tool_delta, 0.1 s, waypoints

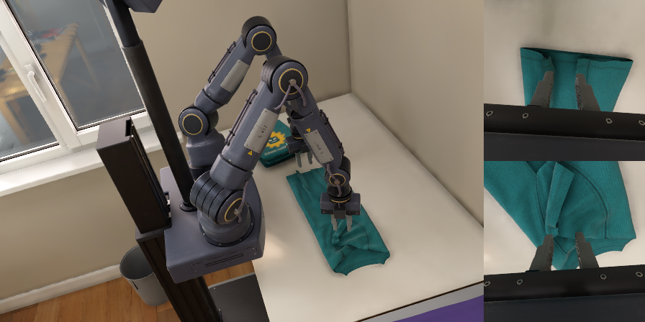R 111 967 859, 0 100 0, 97 0 -24, 30. L 38 977 1206, 0 100 0, 98 0 21, 30. Base. Camera 1048, -13 60 79, 98 20 0

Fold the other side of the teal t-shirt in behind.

R502502500500500487500 L495493500500500513500 B500500500
